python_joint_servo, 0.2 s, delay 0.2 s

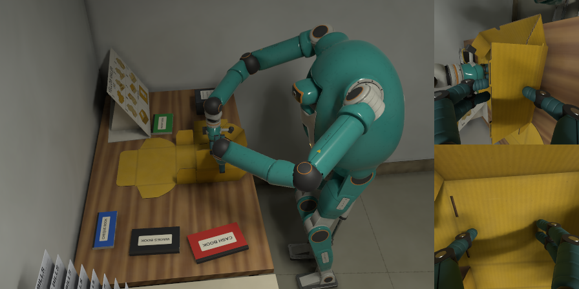R joints 70 29 -68 75 69 -82 -31, 494 -69 18, 0 1 -100, 1 100 1, 100, tips 0 -59 146, 12 58 146, -12 58 146. L joints 59 55 -54 91 110 -58 -58, 480 94 138, -1 -72 -69, -1 69 -72, 49, tips 0 33 134, 12 -33 134, -12 -33 134. Torso joints 482. Base. Camera 567 1420 1238, -5 -78 -62, -100 8 -3
right.servo_j([1.227, 0.510, -1.186, 1.314, 1.199, -1.430, -0.544])
right.gripper.move(0.100)
right.move_thumb(0.000, -0.059, 0.146)
right.move_index(0.012, 0.058, 0.146)
right.move_middle(-0.012, 0.058, 0.146)
left.servo_j([1.027, 0.964, -0.941, 1.593, 1.926, -1.012, -1.011])
left.gripper.move(0.049)
left.move_thumb(0.000, 0.033, 0.134)
left.move_index(0.012, -0.033, 0.134)
left.move_middle(-0.012, -0.033, 0.134)
torso.move(0.482)
base.move(0.000, 0.000, 0.000)

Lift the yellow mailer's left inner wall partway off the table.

right.servo_j([1.208, 0.508, -1.193, 1.297, 1.189, -1.400, -0.565])
right.gripper.move(0.085)
right.move_thumb(0.000, -0.053, 0.147)
right.move_index(0.012, 0.055, 0.148)
right.move_middle(-0.012, 0.057, 0.147)
left.servo_j([1.143, 0.943, -0.944, 1.319, 1.920, -1.211, -1.140])
left.gripper.move(0.041)
left.move_thumb(0.000, 0.030, 0.134)
left.move_index(0.012, -0.031, 0.136)
left.move_middle(-0.012, -0.031, 0.136)
torso.move(0.481)
